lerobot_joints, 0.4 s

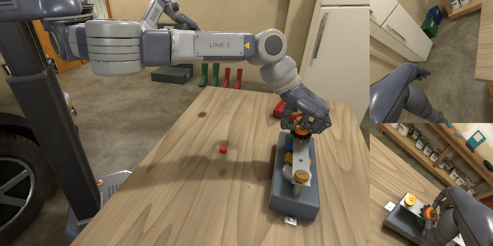R joints 67 94 -99 60 75 -54 41, 578 -575 101, 1 0 -100, 77 -64 1, 14, tips 18 27 106, 17 66 107, 6 45 63, -10 43 56, -22 41 51. L joints -47 69 51 99 -49 -98 -28, 542 133 187, 0 0 -100, -100 0 0, 96, tips 15 12 123, 21 -106 124, 4 -106 125, -13 -107 122, -28 -104 102. Torso joints 536. Base. Camera 174 -912 429, 25 81 -53, 95 -32 -5
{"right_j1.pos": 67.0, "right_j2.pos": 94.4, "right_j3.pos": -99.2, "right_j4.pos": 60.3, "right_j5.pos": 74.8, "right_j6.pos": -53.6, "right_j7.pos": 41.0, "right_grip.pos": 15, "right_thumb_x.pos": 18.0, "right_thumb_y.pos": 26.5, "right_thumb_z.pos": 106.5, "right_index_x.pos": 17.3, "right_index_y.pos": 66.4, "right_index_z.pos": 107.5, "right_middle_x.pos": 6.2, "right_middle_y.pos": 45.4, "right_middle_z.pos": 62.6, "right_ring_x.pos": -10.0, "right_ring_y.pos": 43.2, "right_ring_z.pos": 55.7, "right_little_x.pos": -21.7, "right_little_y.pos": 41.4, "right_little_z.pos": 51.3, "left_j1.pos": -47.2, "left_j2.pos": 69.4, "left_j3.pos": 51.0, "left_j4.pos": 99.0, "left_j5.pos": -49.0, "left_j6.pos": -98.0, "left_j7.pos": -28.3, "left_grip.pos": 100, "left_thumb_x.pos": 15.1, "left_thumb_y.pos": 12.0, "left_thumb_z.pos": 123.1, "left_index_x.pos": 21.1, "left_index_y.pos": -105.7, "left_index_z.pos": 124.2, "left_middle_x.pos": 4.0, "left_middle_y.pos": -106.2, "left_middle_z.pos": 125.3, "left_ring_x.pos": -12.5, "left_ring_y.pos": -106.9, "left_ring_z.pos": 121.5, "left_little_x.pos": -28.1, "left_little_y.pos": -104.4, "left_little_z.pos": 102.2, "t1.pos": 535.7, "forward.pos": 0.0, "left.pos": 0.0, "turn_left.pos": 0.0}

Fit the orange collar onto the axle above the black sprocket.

{"right_j1.pos": 67.0, "right_j2.pos": 94.4, "right_j3.pos": -99.2, "right_j4.pos": 60.3, "right_j5.pos": 74.8, "right_j6.pos": -53.6, "right_j7.pos": 40.9, "right_grip.pos": 16, "right_thumb_x.pos": 18.0, "right_thumb_y.pos": 24.5, "right_thumb_z.pos": 106.5, "right_index_x.pos": 17.3, "right_index_y.pos": 67.4, "right_index_z.pos": 107.6, "right_middle_x.pos": 6.2, "right_middle_y.pos": 45.4, "right_middle_z.pos": 62.5, "right_ring_x.pos": -10.1, "right_ring_y.pos": 43.5, "right_ring_z.pos": 55.4, "right_little_x.pos": -21.3, "right_little_y.pos": 41.3, "right_little_z.pos": 51.4, "left_j1.pos": -47.2, "left_j2.pos": 69.4, "left_j3.pos": 51.0, "left_j4.pos": 99.0, "left_j5.pos": -49.0, "left_j6.pos": -98.0, "left_j7.pos": -28.3, "left_grip.pos": 100, "left_thumb_x.pos": 15.1, "left_thumb_y.pos": 12.0, "left_thumb_z.pos": 123.1, "left_index_x.pos": 21.1, "left_index_y.pos": -105.7, "left_index_z.pos": 124.2, "left_middle_x.pos": 4.0, "left_middle_y.pos": -106.2, "left_middle_z.pos": 125.3, "left_ring_x.pos": -12.5, "left_ring_y.pos": -106.9, "left_ring_z.pos": 121.5, "left_little_x.pos": -28.1, "left_little_y.pos": -104.4, "left_little_z.pos": 102.2, "t1.pos": 535.7, "forward.pos": 0.2, "left.pos": 0.0, "turn_left.pos": 0.0}
